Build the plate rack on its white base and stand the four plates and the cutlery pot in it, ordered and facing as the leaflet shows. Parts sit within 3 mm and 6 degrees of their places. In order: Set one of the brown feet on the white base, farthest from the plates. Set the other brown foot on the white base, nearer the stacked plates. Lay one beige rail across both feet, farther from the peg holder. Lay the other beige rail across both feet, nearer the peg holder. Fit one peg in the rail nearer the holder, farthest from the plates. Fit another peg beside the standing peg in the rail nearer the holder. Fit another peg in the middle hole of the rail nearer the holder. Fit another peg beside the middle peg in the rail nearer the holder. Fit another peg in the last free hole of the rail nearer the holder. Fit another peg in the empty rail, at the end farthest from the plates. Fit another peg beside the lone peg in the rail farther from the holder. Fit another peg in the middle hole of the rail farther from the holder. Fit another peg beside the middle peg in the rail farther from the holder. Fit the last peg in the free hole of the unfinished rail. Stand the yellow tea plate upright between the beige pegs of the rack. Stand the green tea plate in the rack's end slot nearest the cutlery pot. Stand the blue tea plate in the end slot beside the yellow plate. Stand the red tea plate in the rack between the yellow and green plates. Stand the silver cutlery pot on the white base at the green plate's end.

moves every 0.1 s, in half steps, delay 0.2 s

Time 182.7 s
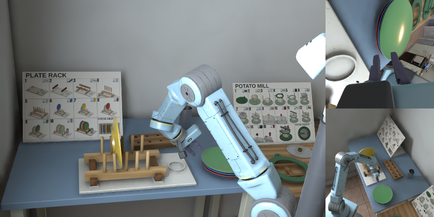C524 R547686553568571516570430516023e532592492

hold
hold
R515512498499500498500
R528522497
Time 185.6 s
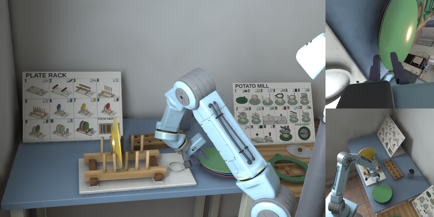C524 R552692552569570516568429516022e531594494

hold
hold
R497502499499500503500
R497500499
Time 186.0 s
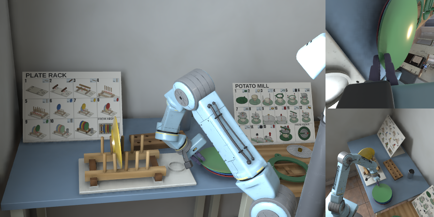C524 R552692553570570516568428516009e531594494

R497484499
R497462499
R497442499
R500430500499500506500
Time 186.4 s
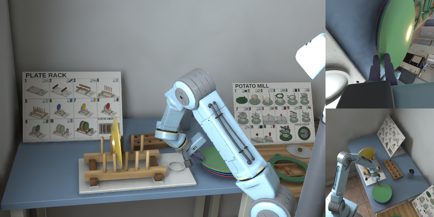C524 R552686553570570516568428516007e533592492

R501424502498500508500
R501422502498500508500
R501436502498500508500
R503452501
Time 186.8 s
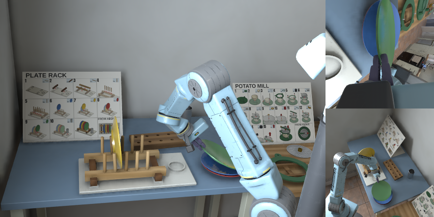C524 R552670553566573515571432517004e542583487

R501472502
hold
hold
hold
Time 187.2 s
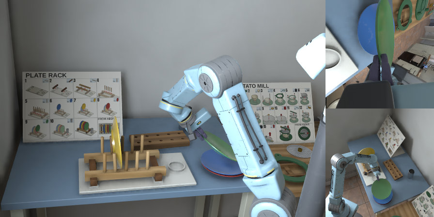C524 R552666553565575515573433517004e546580485

R502488499499500506500
R502476499497500514500
R502464499497500521500
R500456500495500526500
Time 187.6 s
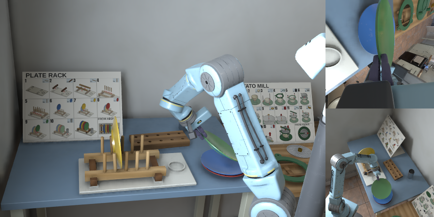C524 R552663553561578513576438518004e550578484

R500452500494498532500
R500452500494498532500
R498452501494500532500
R497454502494500532500
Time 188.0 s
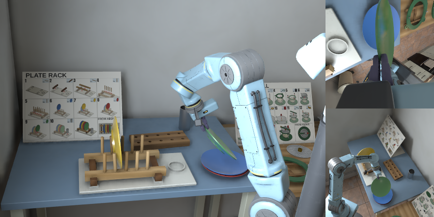C524 R552652553537592509590461521004e563572481

R496454500492500533500
R493454500493500530500
R473450498494500525500
R449450494497500518500
